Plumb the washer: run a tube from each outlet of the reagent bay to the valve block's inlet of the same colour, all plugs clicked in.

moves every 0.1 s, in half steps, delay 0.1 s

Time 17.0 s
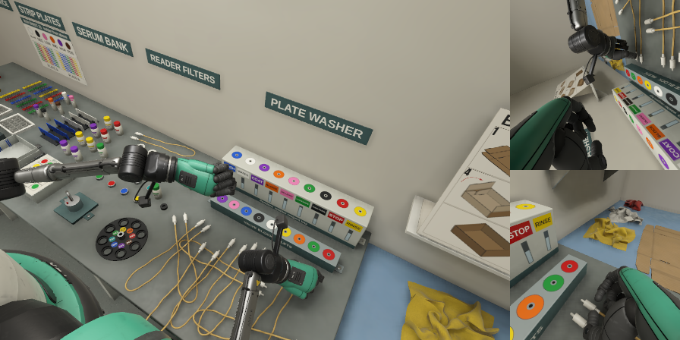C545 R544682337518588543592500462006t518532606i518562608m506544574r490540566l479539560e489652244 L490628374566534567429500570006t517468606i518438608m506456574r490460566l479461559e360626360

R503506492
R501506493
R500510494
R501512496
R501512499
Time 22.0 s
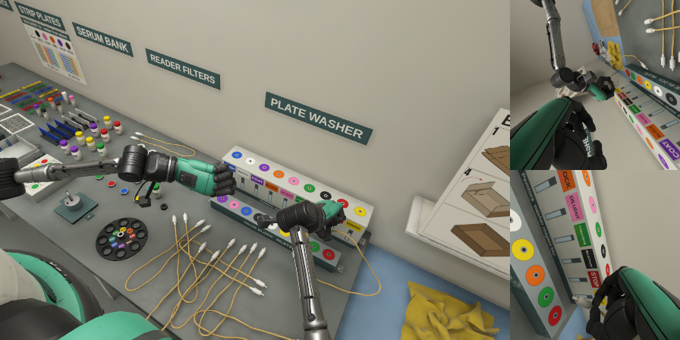C545 R561657352562578486525498597000t517538606i519551608m506545563r490543556l478542551e530627251 L490628374566534567429500570006t517468606i518438608m506456574r490460566l479461559e360626360

R511518469503434446500
R515520479505444455500
R523522497507462467500
R528520511506478477500t503519488i504483487
R523516517504490487500t503515491i503486490m500500499r500500499
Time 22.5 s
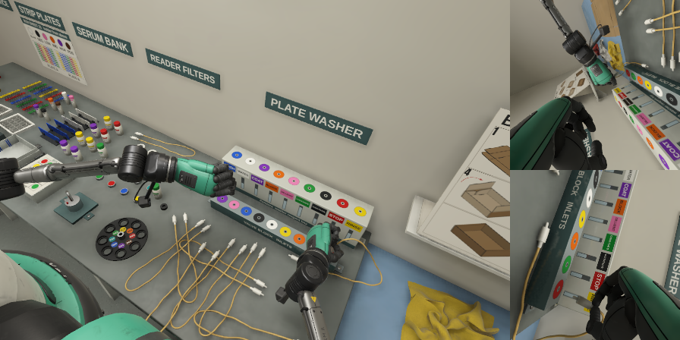C545 R566660347586543527471499596000t517538606i519551608m506545563r490543556l478542551e533618230 L490628374566534567429500570006t517468606i518438608m506456574r490460566l479461559e360625360

R514510511t502510495i502490494l500500499
R506504506i502491494
hold
R500500500500500500500m500500501
Rt501507497i501493496r500500501l501500501
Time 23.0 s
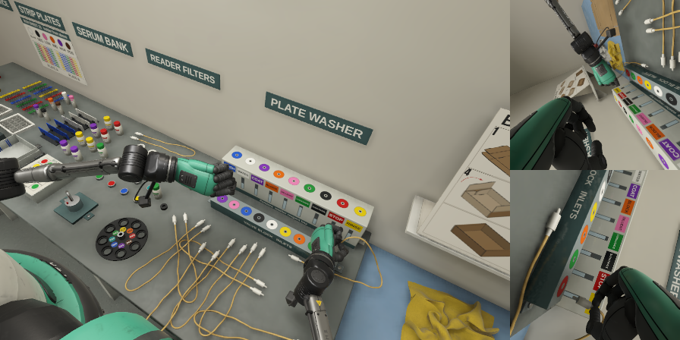C545 R570663350587538531466500594000t517538607i519551609m506545562r490543555l478542550e532620231 L490628374566534567429500570006t517468606i518438608m506456574r490460566l479461559e360626360

R499502501501500499500t501505498i501495497m500500503r500499503l501499502
R494506506504500496500m500499504r500499504l501499503e493512504
R490512507506500494500
R492514506504500493500m500499503r500499502l500499502
R496514501r500499502l500499502
